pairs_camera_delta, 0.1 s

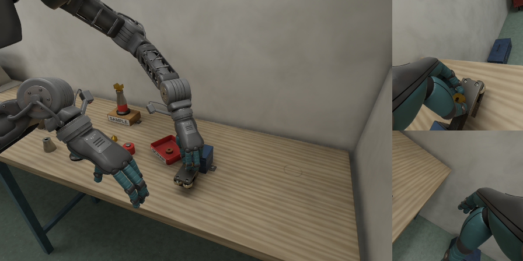R -162 117 540, 1 83 56, 92 22 -34, 96, tips 15 -12 123, 21 106 124, 4 106 125, -13 107 122. L -26 102 775, 1 83 55, -46 -49 74, 19, tips 16 -30 124, 24 -62 124, 7 -66 125, -10 -41 57. Base. Camera 597, -1 -83 -56

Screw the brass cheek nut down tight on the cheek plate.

R: position x=+0 y=+0 z=+0 | L: position x=+3 y=-1 z=+1 rotation rx=+0.3 ry=+16.2 rz=+10.7 grip=-15 thumb thumb_x=-3 thumb_y=-13 thumb_z=-4 index index_x=-1 index_y=+2 index_z=-1 middle middle_x=-1 middle_y=+8 middle_z=-3 ring ring_x=+0 ring_y=+0 ring_z=+0 | base forward=+0 left=+0 turn_left=+0.0
